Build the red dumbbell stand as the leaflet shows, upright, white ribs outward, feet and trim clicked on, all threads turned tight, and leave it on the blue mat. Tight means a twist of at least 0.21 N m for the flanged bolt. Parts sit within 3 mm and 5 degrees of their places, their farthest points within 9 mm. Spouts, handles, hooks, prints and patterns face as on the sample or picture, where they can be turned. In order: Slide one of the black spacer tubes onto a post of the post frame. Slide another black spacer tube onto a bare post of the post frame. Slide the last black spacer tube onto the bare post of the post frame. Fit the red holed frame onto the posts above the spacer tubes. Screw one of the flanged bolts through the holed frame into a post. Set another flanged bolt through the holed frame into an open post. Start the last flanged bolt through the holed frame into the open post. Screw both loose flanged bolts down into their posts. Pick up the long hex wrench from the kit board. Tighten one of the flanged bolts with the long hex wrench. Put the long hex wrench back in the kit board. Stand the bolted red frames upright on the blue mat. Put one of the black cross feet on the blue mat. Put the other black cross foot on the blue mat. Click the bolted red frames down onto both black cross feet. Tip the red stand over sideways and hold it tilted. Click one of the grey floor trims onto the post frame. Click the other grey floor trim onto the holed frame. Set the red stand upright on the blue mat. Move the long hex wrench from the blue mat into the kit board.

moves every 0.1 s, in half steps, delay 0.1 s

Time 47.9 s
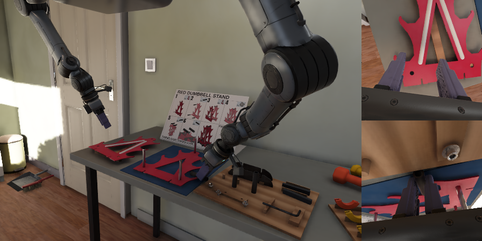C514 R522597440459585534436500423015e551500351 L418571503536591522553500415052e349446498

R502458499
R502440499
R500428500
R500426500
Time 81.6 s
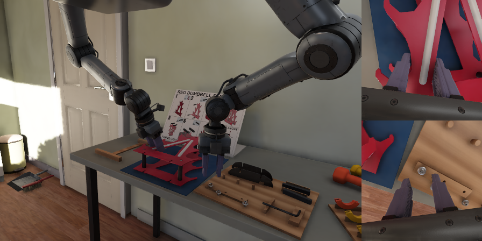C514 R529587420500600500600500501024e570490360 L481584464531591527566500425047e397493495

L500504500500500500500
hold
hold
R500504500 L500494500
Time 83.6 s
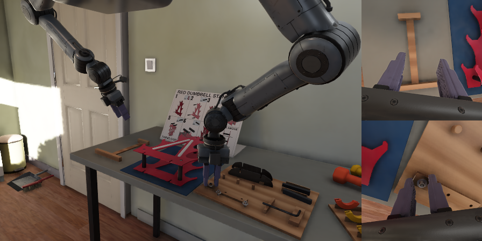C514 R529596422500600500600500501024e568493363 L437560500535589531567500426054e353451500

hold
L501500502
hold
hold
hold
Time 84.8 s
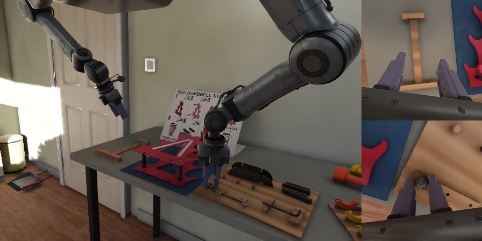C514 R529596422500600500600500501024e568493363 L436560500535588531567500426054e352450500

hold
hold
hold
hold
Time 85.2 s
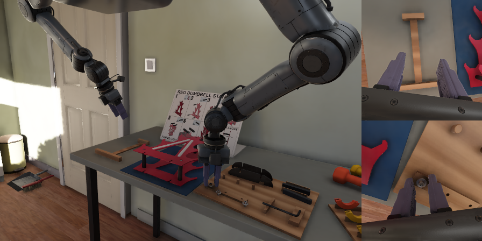C514 R529596422500600500600500502014e568493363 L436560500535588531567500426054e352450500

hold
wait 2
R500498500
R500488500
R500474500
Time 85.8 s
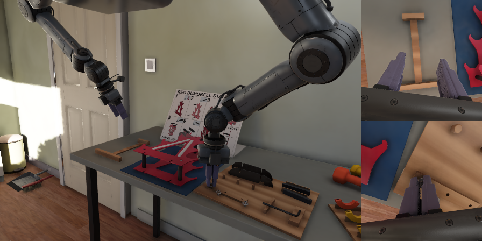C514 R529595422500600500600500502008e568492363 L436560500535588531567500426054e352450500

R497450502499502498500 L500500500
R492428502
R479420503500504500500
R463424508498508501500
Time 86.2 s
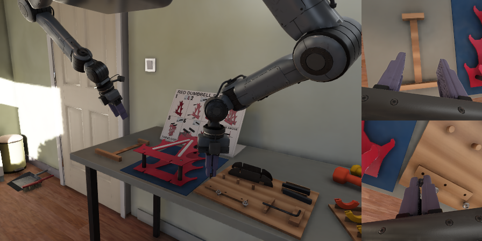C514 R528583422500600500600500501008e570491362 L436559500535588531567500426054e352450500

R441450515498510501500e484522554
R424478520499508498500e485520579
R419496521499508498500e480520587
R425504519500508500500e475518578
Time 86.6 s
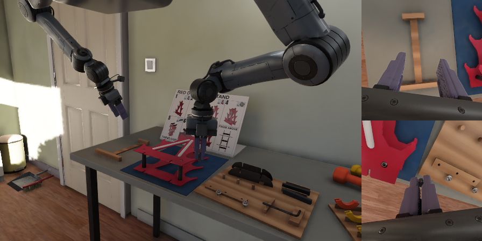C514 R514574426500600500600500494008e566495377 L436559500535588531567500426054e352450500

R444504512500506500500e480512556
R466502506e487506536
R485502502
hold
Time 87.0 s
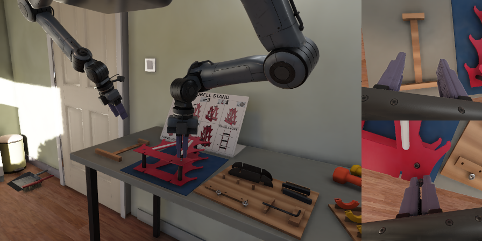C514 R503574428501600500600499491008e562497386 L436560500535588531567500426054e352450500

hold
R500500500
hold
R501502509e503496512
R502504520e505492523
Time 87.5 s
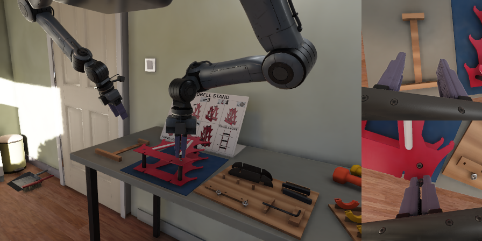C514 R503575428500600500600500491008e563497387 L436560500535588531567500426054e352450500

R502508527e507490531
R502510527e509486534
R501510518e509488527
R501510506e508492514
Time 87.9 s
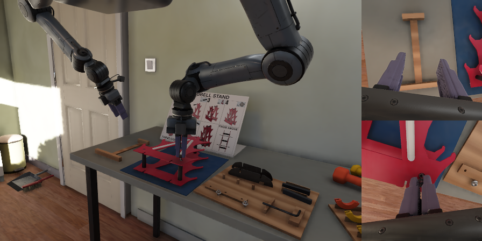C514 R503576434501600500600499491008e564495393 L436559500535588531567500426054e352450500

R501512497498502501500e504496502
R500508500500506500500e501500497
R500504500500514500500
R500502500500524500500
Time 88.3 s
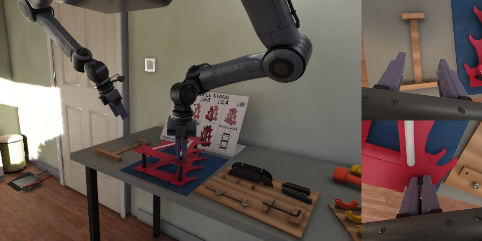C514 R504578434500600500599500488009e564494393 L436560500535588531567500426054e352450500

R500502500500536500500
R500504500500546500500
R500504500500548500500
R500504500500542500500
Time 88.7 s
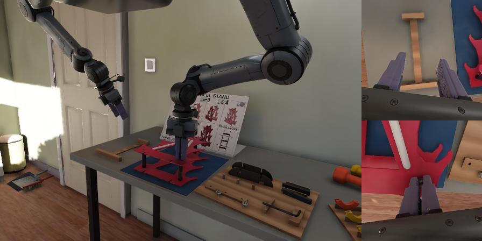C514 R504578434500600499592500460008e563496391 L436560500535588531567500426054e352450500

R500504500500530500500
R500504500500520500500
hold
hold
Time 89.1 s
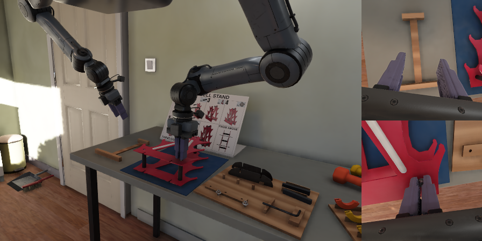C514 R504578434500600500582500442008e562497389 L436560500535588531567500426054e352450500

R500504500500508500500
R500504500500518500500
R500504500500534500500
R500504500500550500500
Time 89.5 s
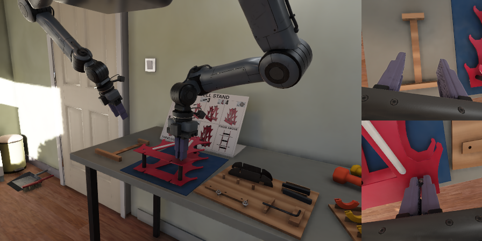C514 R504578434500600500576500435008e561498388 L436560500535588531567500426054e352450500

R500504500500574500500e494506490
R498502501500596500500
R498502501500606500500
R498502501500608500500
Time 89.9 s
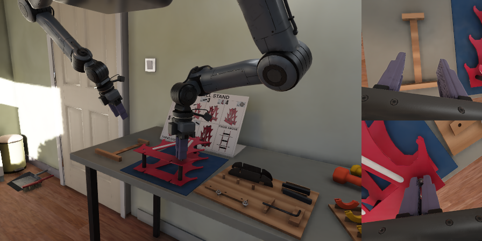C514 R504578434500600500525500403008e558500384 L436560500535588531567500426054e352450500

R498502501500608500500e463524462
R498502501500608500500
R498502501500606500500
R498502501500606500500
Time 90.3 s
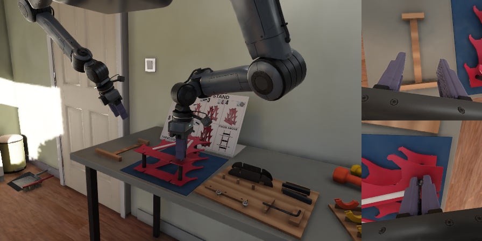C514 R504578434500600500447500415008e550505376 L436560500535589531567500426054e352450500

R498502501500608500500
R498502501500608500500
R498502501500608500500
R497502502500608500500e418516445
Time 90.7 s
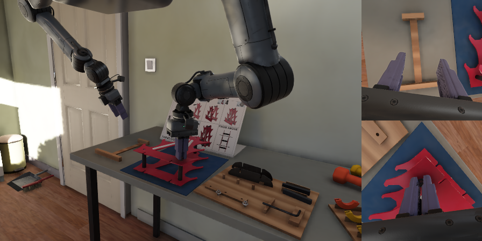C514 R504578434500600500402500480008e539509369 L436560500535588531567500426054e352450500

R497502502500608500500e402510426
R497502502500608500500e427500429
R498502501500606500500
R498502501501606502500
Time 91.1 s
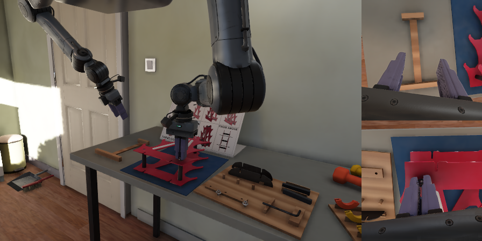C514 R504578434501600500418501557008e524510355 L436560500535589531567500426054e352450500

R498502501501608502500
R498502501500608500500
R498502501501608502500
R498502501501608502500
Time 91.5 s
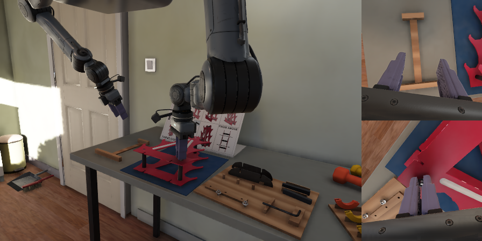C514 R504578434501600500485500599008e521508349 L436560500535589531567500426054e352450500

R498502501501608502500
R498502501500606500500
R498502501500606500500
R498502501501608502500
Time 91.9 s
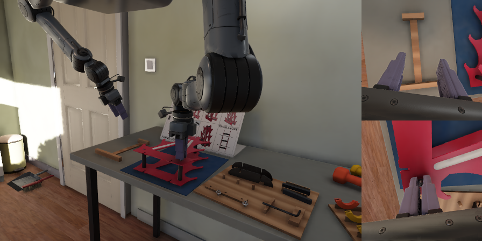C514 R504578434501600499561500579008e520508347 L436560500535588531567500426054e352450500

R498502501501608502500
R498502501500608500500e488506514
R498502501500606500500e480512529
R498502501502612499500e471514536
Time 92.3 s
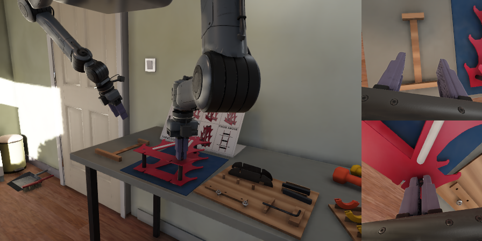C514 R504578434500600499599500517008e518508349 L436560500535589531567500426054e352450500

R498502501502592499500
R498502501500554500500e473504521
R498500501500524500500
hold
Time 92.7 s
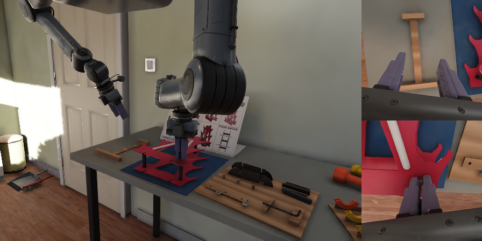C514 R504579434501600500592499461008e514510354 L436559500535588531567500426054e352450500

hold
hold
R498500501500492500510
R498500501500482500508
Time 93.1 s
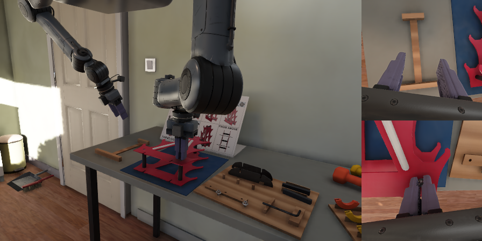C514 R504579434501600500592499461008e514510354 L436560500535588531567500426054e352450500

R498500501501468502500e495500499
R498502501500450500500
R498502501500424500500
R503500501500404500500
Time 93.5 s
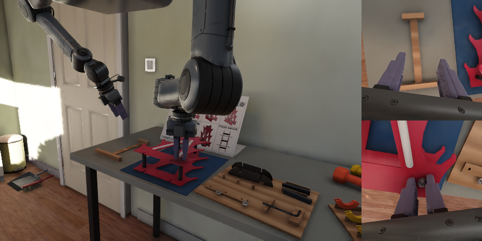C514 R503579434501600500600499492017e516510352 L436559500535589531567500426054e352450500

R501500497500396500500
R500500500500394500500
R500500500500394500500
R500500500500394500500
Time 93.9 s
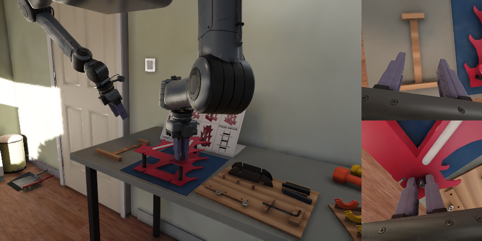C514 R504579434501600500575499566016e519509349 L436559500535588531567500426054e352450500

R500500500498394501500
R500500500498394501500
R500500500501392502500
R500500500501392502500
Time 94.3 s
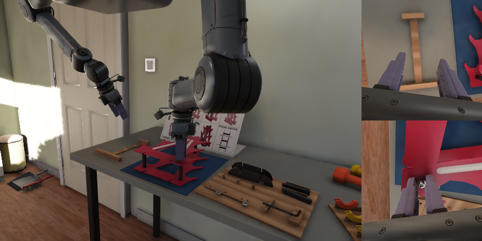C514 R504579434501600500503500600016e520508347 L436559500535588531567500426054e352450500

R498500501500394500500
R498500501500394500500
R500500500498394501500
R500500500498394501500
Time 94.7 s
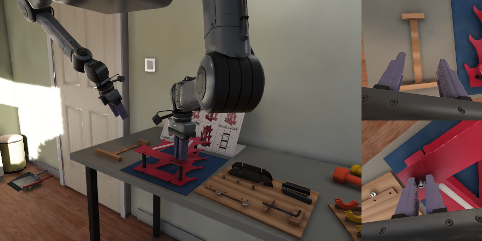C514 R504579434501600500428500570016e521508347 L436559500535588531567500426054e352450500

R498500501500394500500
R500500500500394500500
R502500499500394500500
R500500500500394500500e502504522
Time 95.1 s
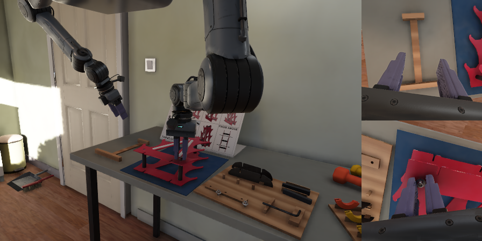C514 R504579434501600500400501495016e522508349 L436560500535588531567500426054e352450500

R500500500498394501500
R500500500498394501500
R497500499500394500500
R500500500500394500500
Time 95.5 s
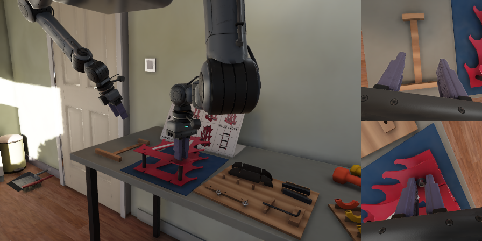C514 R503579434500600500435500424016e524510354 L436560500535588531567500426054e352450500

R502500499500394500500
R498500501498394501500e504504519
R500500500498394501500e494502506
R496502498498398501500e495502499
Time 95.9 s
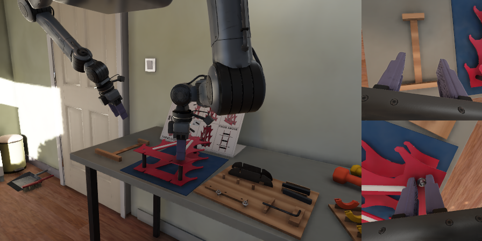C514 R504579434500600500512500401016e525510358 L436559500535588531567500426054e352450500

R502500499500424500500e499502498
R502500499500452500500e499502498 L500500500
R500500500500478500500
R500500500500494500500
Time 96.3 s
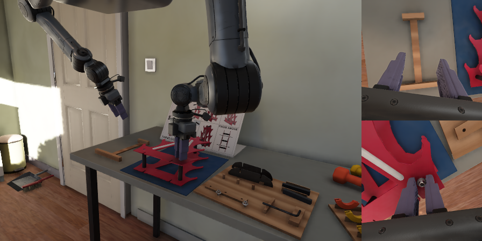C514 R504579434500600500558500419016e525510358 L436560500535588531567500426054e352450500

hold
hold
R500500500500508500484
R500500500500518500500
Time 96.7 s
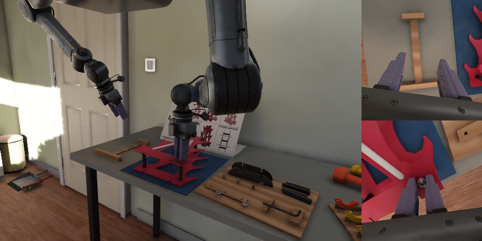C514 R504579434500600500557500418016e525510358 L436560500535588531567500426054e352450500

R500500500500534500500
R500500500500550500500
R498500501500574500500
R498500501500594500500
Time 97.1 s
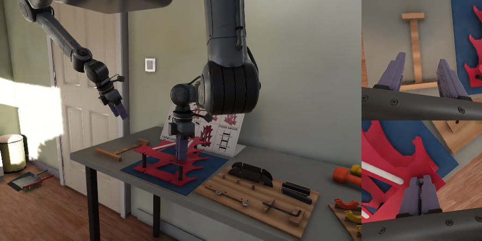C514 R504579434500600500522500402008e522510355 L436560500535588531567500426054e352450500

R498500501500604500500
R498500501500606500500
R498500501500606500500
R498500501500606500500
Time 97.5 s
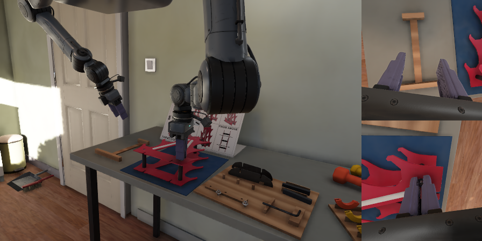C514 R504579434500600500445500416008e521508350 L436560500535588531567500426054e352450500

R498500501500606500500
R498498501500606500500
R498498501500606500500
R498498501500604500500
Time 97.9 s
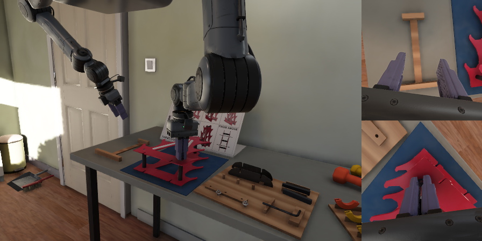C514 R504579434500600500402500483008e520508347 L436560500535588531567500426054e352450500

R498498501500604500500
R498498501502606499500
R498498501502606499500
R498498501500604500500
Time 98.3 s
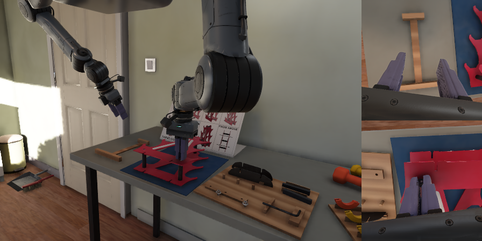C514 R504579434501600500419501559008e520507347 L436560500535588531567500426054e352450500

R498498501501604502500
R498498501501606502500
R498498501500606500500
R498498501500604500500
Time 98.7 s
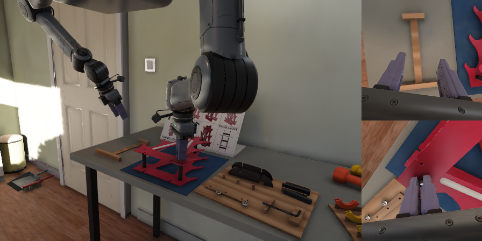C514 R504579434501600500488500599008e519508348 L436560500535588531567500426054e352450500

R498498501500604500500
R498498501500604500500
R498498501502604499500
R498498501502606499500
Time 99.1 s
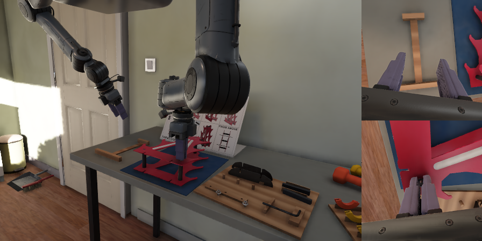C514 R504579434501600500563500578008e516510352 L436560500535588531567500426054e352450500

R498498501500606500500
R498498501501604502500e475504517
R498498501502604499500e484502505
R498498501502604499500e492500502
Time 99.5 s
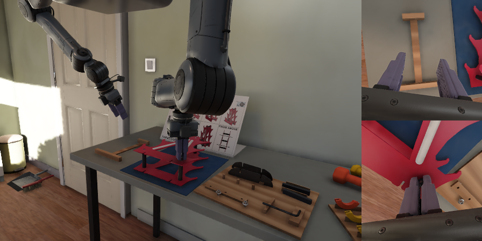C514 R504579434501600500600499508008e511510355 L436560500535588531567500426054e352450500

R498498501500604500500e488500507
R498498501500600500500e489502509
R498498501500576500500e486502508
R498498501501548502500
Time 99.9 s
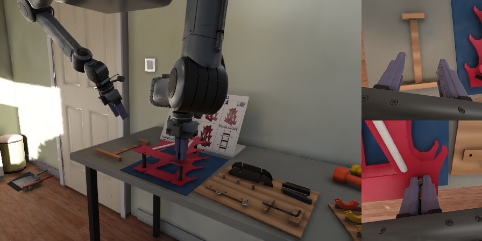C514 R504579434500600500581499441008e507510357 L436560500535588531567500426054e352450500

R498498501500522500500
hold
hold
hold
